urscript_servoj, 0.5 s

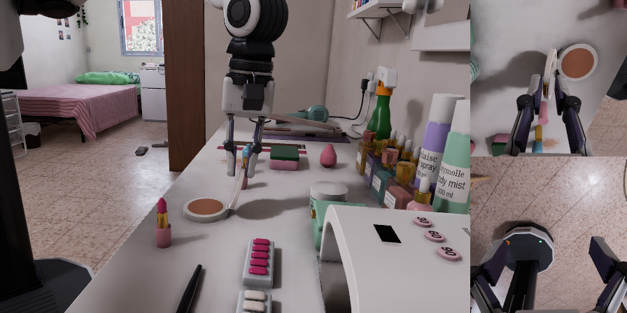R joints 127 0 67 0 -60 0, 680 -248 239, 0 0 -100, 0 -100 0, 96. L joints 110 14 60 -3 -53 -49, 674 371 83, -4 -5 -100, -62 -78 7, 17. Torso joints 633. Camera 1054 68 253, -76 58 -31, 60 80 2
servoj([2.2205, 0.0002, 1.1651, -0.0002, -1.0524, 0.0000]) # right
rq_move(0) # right
servoj([1.9204, 0.2402, 1.0400, -0.0489, -0.9223, -0.8618]) # left
rq_move(211) # left
set_torso([0.633])

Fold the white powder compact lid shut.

servoj([2.2181, 0.0001, 1.1608, -0.0001, -1.0550, 0.0000]) # right
servoj([2.0395, 0.1603, 1.3582, -0.3496, -0.5816, -0.5317]) # left
rq_move(255) # left
